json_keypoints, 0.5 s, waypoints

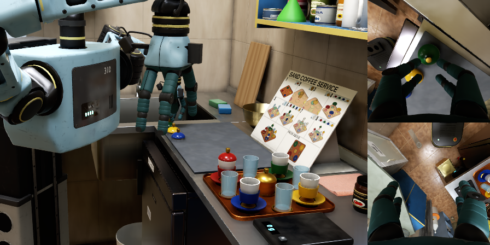R 422 -265 335, 0 0 -100, 0 100 0, 112, tips 19 -66 131, 19 66 131, -19 66 131, -19 -66 131. L 27 707 57, 0 0 -100, 37 93 0, 29, tips 18 22 131, 19 -22 131, -19 -22 131, -19 23 131. Base. Camera 709 -939 526, -35 90 -27, 93 37 3
{"right": {"points": [422.6, -264.9, 454.6, 422.2, -331.0, 334.7, 422.4, -199.3, 334.5], "thumb": [18.6, -65.9, 131.1], "index": [18.6, 65.8, 131.2], "middle": [-18.6, 65.8, 131.2], "ring": [-18.6, -65.7, 131.2]}, "left": {"points": [26.9, 707.5, 177.0, 36.1, 730.2, 57.1, 18.3, 684.8, 57.0], "thumb": [18.2, 22.5, 130.9], "index": [18.6, -22.5, 131.2], "middle": [-18.6, -21.7, 131.3], "ring": [-18.6, 22.5, 130.9]}, "base": [0.0, 0.0, 0.000]}

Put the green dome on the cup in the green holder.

{"right": {"points": [422.9, -264.8, 454.6, 422.4, -330.8, 334.7, 422.5, -199.1, 334.5], "thumb": [18.6, -65.8, 131.2], "index": [18.6, 65.7, 131.2], "middle": [-18.6, 65.7, 131.2]}, "left": {"points": [27.1, 707.3, 167.6, 33.1, 721.8, 47.6, 21.7, 692.7, 47.6], "thumb": [18.2, 13.0, 130.9], "index": [18.6, -13.4, 131.2], "middle": [-18.6, -10.8, 131.3], "ring": [-18.6, 15.4, 130.8]}, "base": [0.1, 0.0, 0.000]}
